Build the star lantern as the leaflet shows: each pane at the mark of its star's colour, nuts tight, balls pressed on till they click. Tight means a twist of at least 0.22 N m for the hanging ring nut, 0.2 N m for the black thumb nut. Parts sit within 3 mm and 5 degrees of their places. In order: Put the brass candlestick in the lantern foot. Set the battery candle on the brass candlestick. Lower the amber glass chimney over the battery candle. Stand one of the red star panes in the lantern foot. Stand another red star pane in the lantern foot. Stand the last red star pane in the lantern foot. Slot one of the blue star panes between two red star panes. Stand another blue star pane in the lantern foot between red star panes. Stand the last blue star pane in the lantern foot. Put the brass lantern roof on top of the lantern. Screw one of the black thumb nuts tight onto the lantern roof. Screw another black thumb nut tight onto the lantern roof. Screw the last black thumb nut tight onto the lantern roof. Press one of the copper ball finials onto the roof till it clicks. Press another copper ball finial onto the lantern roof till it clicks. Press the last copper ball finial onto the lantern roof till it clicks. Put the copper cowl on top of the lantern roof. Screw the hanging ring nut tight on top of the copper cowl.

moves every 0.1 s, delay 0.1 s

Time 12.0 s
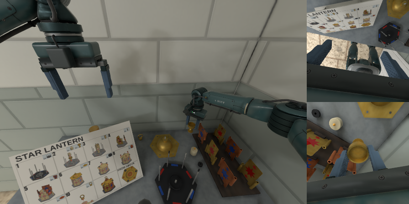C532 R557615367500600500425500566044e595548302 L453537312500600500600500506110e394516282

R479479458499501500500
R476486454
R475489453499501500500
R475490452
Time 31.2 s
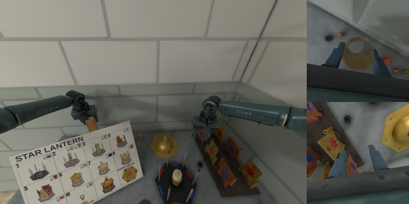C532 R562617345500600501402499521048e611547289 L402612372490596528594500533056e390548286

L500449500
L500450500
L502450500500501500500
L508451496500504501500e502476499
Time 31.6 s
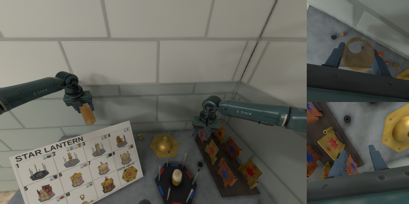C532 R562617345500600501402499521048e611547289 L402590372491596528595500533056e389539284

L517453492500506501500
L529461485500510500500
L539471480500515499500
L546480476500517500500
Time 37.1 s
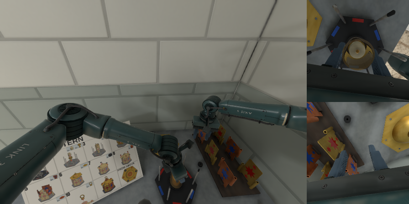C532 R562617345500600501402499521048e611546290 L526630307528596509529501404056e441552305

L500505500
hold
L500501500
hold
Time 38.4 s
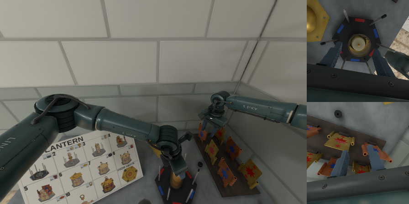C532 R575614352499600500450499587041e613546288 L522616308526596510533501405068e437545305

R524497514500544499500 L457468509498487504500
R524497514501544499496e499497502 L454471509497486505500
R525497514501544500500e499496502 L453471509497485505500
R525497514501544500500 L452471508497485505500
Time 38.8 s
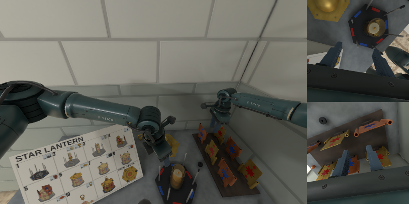C532 R586613358500600500515500599037e612546288 L504602311518598511550501414068e423534302

R525497514500545500500 L452471508496485505500
R524496514500545499495 L452472508496485505500
R525497514501544499500 L453472508496486505500
R524497514501543500500 L453471508495486505500
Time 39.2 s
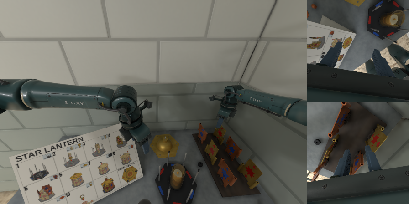C532 R597611364500600500573500568032e610545290 L483590314509599509568501427068e408527295

R524497514500542500500 L452471509495485504500
R522499512500538499500 L453471509495485504500
R515506509501527499500 L455473507495486504500e479489479
R509511505501516500503 L460477506496487503500e483491481
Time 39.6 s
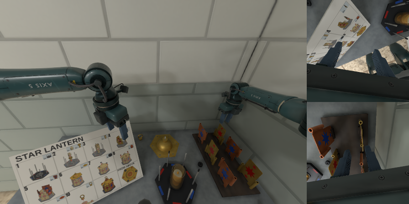C532 R607611369500600500599500516032e606546294 L463577318502600504582500443068e395523286

R504509502500507500500 L472492505497491502500e488498488
R501503501500502499497 L484507503498495502500
L493509501
hold
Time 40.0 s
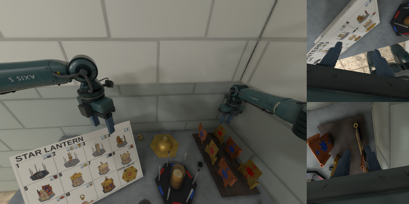C532 R608614370500600500600500505030e604548296 L453575319499600500588500453068e390521280

L501500500
hold
hold
hold
hold
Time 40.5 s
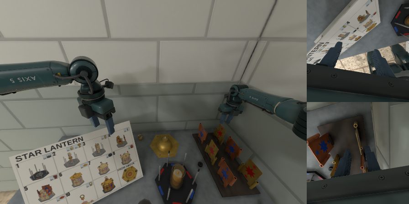C532 R608614370500600500600500506030e604548296 L453575319499600500588501453068e390522280

R501509500
R501519500500499501500
R501524500
R501523500
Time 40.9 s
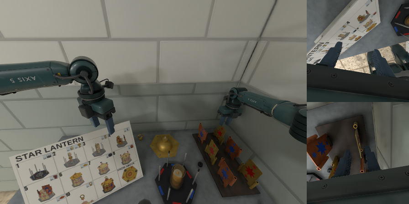C532 R609619370500600500600500506030e603550296 L453575319499600500588501453068e390522281

R500521500
R500516500
R500509500
R500503500
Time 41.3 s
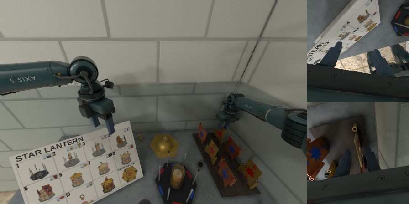C532 R609627370499600500600501506030e601555297 L453575319499600500588501453068e390522280

hold
R500500500500500500470
hold
hold
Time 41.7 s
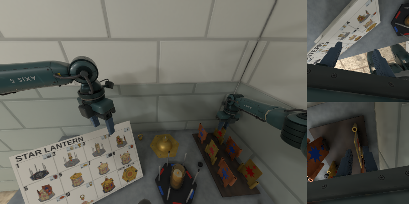C532 R609627370499600501600501506020e601555297 L453575319499600500588501453068e390522281

hold
hold
hold
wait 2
R500489500
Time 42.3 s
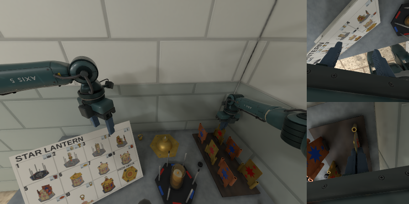C532 R609627370499600501600500506001e601555297 L453575319499600500588501453068e390522281

R500477500
R500464500
R500456499
R500452499
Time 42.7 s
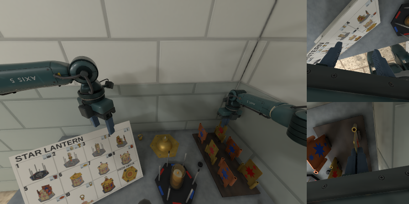C532 R609619370500600500600500507001e603551296 L453575319499600500588501453068e390522280

R500451499
R497451497500498500500e505475494
R495450494500496500500
R493451490500494500500
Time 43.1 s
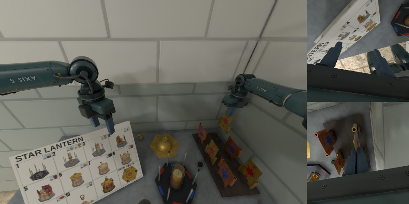C532 R608598370499600501600501508001e606541294 L453575319499600500588501453068e390522280

R489452487500492500500
R486452482500489500500
R484453479500487500500
R484456479500487500500
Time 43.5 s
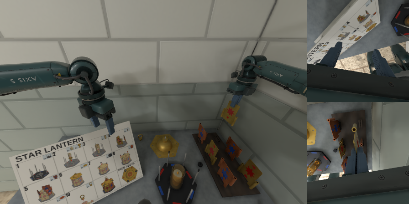C532 R604577364500600501598500520001e610532289 L453575319499600500588501453068e390522280

R484460480499488500500
R487469484499490500500
R491479490500493500500
R495490495
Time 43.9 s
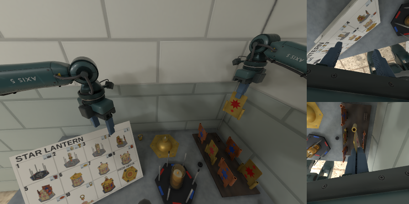C532 R597560355500600501593500537001e613527284 L453575319499600500588501453068e390522281

hold
R500500500
hold
hold
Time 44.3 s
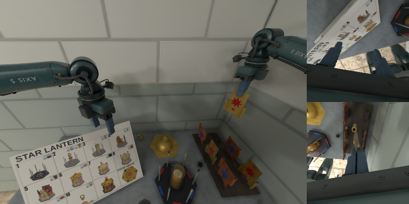C532 R596557354500600501592500540001e613526284 L453575319499600500588501453068e390522280

B500504500
B499511500
B499519500
B499526500
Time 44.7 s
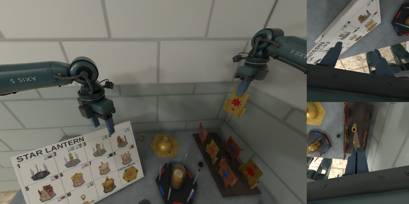C532 R596558354500600501592500540001e612526284 L452575319499600500588501453068e389522280

B499530501
B499532501
R500499500500499500500 B499531500
B499528500
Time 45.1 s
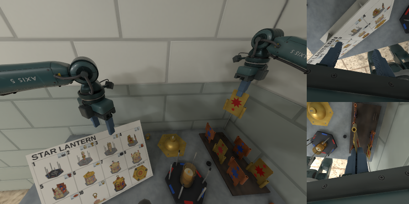C532 R596557354500600501592500540001e613526284 L453575319499600500588501453068e390522280

L500500500 B499524500
B500517500
B500509500
hold
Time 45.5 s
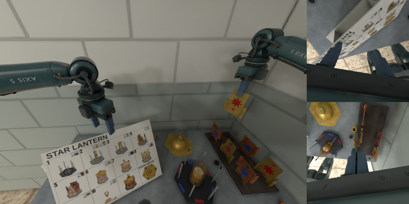C532 R596557354500600501591500540001e614526284 L453575319499600500588501453068e390522281

hold
hold
hold
hold
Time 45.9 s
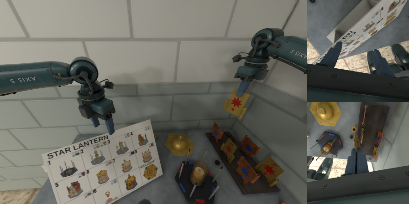C532 R596557354500600501591500540001e613526284 L452575319499600500588501453068e389522280

R493505492
R486511482
R479517472
R473522466
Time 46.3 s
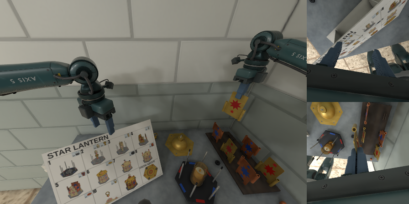C532 R593560350500600501591500541001e615527281 L453575319499600500588501453068e389522280

R469525462
R468526460
R468526460499500501500
R468525460
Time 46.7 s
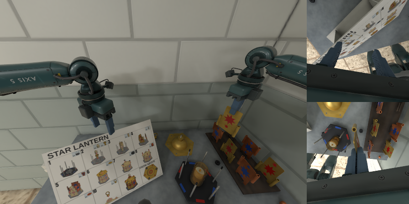C532 R581570335501600501591499540001e622533274 L453575319499600500588501453068e390522280

R470525462
R473525466
R483524478
R493520491499499500500e500502500
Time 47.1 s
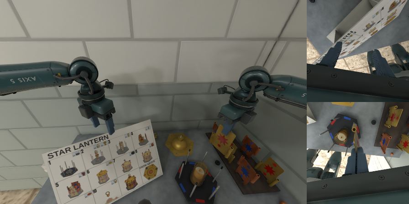C532 R568582319500600501592499540001e625536270 L453575319499600500588501453068e390522280

R498512498
hold
R500500500
hold
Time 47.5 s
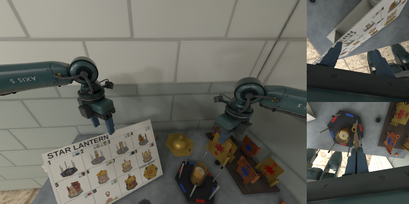C532 R566587317500600500591500541001e625537270 L453575319499600500588501453068e390522280

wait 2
R501500500
R502501501500501501500
R503503501
R503504500
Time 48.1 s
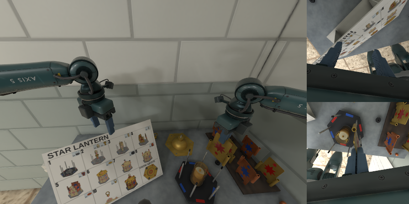C532 R567588317499600500592500540001e625537269 L453575319499600500588501453068e390522280

R502504500500501500500
R501504500
R501505500
R500505500
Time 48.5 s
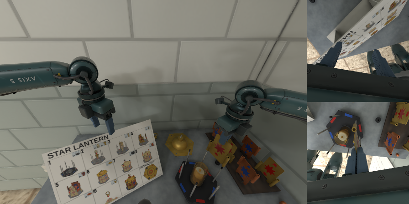C532 R568590317499600500592501539001e625538269 L453575319499600500588501453068e390522280

R500505500
R499504500
R500504500
R500505500
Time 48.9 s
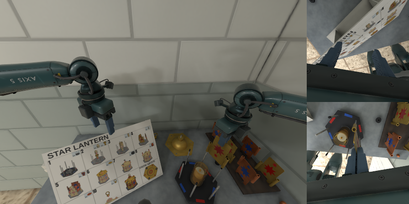C532 R567592317499600500592500539001e626539269 L453575319499600500588501453068e390522280

R500505500
R500505499
R500504500
hold
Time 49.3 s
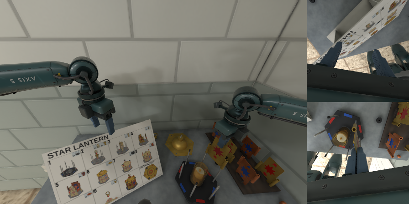C532 R568595317500600500592500539001e626539269 L453575319499600500588501453068e390522280

hold
hold
R499510499
R499521499
R500529499500499500500
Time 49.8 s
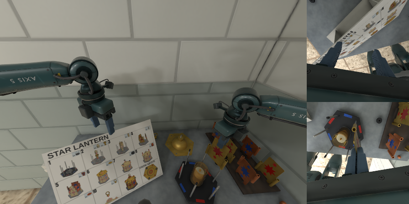C532 R567597317500600500592500539001e626540269 L453575319499600500588501453068e390522281

R500533500
R499535499
R499535499e498507503
R499532499500500501500e497506505
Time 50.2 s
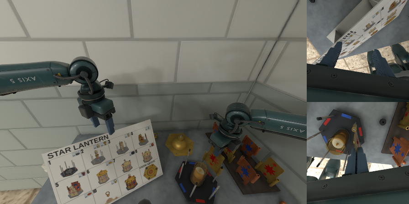C532 R567611317500600500592500540001e625544270 L453575319499600500588501453068e389522280

R499529499e497506505
R499523499
R499515499
R499507499
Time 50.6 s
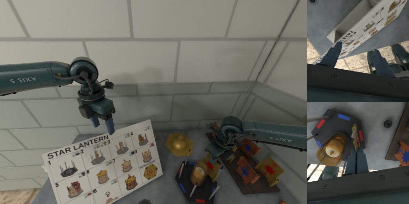C532 R567624317500600501592500540001e624547272 L453575319499600500588501453068e389522280

hold
hold
R499500499500499500517
hold
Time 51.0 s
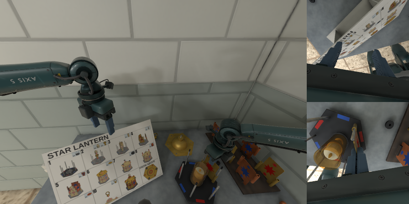C532 R567626317500600501592500540001e624547272 L453575319499600500588501453068e389522280

hold
hold
R500498500
R500489500
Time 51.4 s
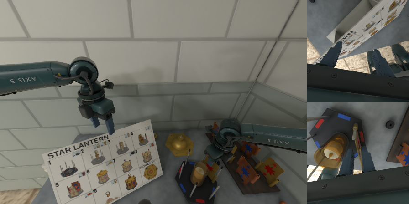C532 R567626317500600501591500541018e624547273 L453575319499600500588501453068e390522280

R502478501500501500500
R510472507500503500500
R520472514499506500505
R533481522499509500500
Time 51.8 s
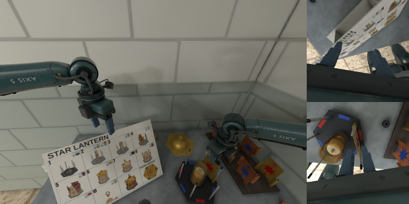C532 R569618318500600501592500539018e625545270 L453575319499600500588501453068e390522281

R544490529500511500507
R549495532500512500500
R549496531499513499503
R547496530500513499500e497497505
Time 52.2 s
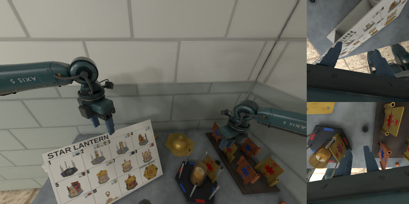C532 R586612329499600500597501524027e627544267 L453575319499600500588501453068e389522281

R543497529500511499500e495495508
R530504520500508500500
R516511511
R506510504501501499500
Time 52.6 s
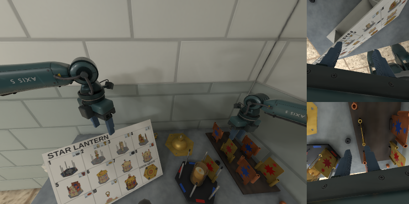C532 R604611341499600499600501508030e625543270 L453575319499600500588501453068e389522280

hold
hold
hold
R502509500500501500500
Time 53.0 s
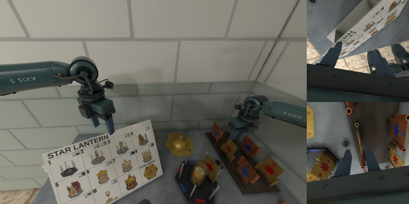C532 R605614342499600500600501507030e625544270 L453575319499600500588501453068e390522280

R503519500
R503524500500501500500
R502522500
R501520500
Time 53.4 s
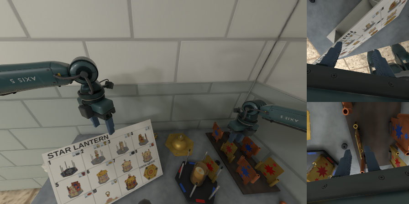C532 R606621342499600500600501506030e625546271 L453575319499600500588501453068e390522280

R500517500
R500509500
hold
R500500500
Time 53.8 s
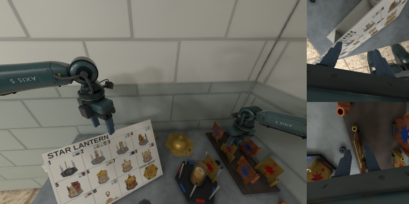C532 R607628342499600500600501506030e624548272 L453575319499600500588501453068e390522280

R500500500500500500470
hold
hold
hold
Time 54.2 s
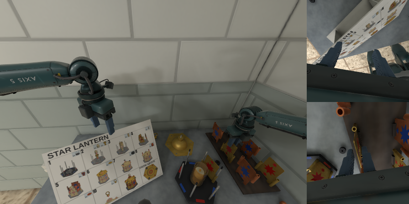C532 R607628342499600500600500506014e624548272 L453575319499600500588501453068e390522280

hold
hold
hold
hold
R500488500
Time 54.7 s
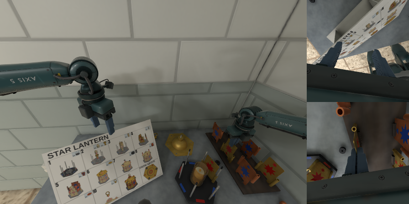C532 R607628342500600500600500506001e624548272 L453575319499600500588501453068e390522280

R500475500
R500461501
R498453500500501500500
R492451498500503500500
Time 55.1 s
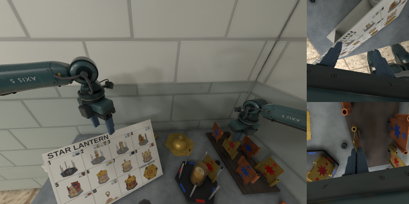C532 R607615342499600500600501506001e625546270 L453575319499600500588501453068e389522280

R485452495500505500500
R473458491500508500500e500486498
R462466488500511500500e498489503
R453475486500513500500e496492507
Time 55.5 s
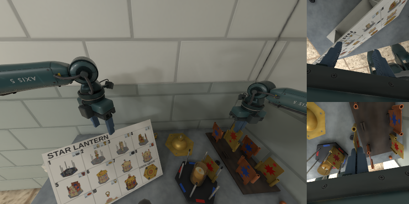C532 R598596339499600501600501496001e626540268 L453575319499600500588501453068e389522280

R448482484500515500500
R447485484500516500500
R447486484500516500500
R447485483500515500500
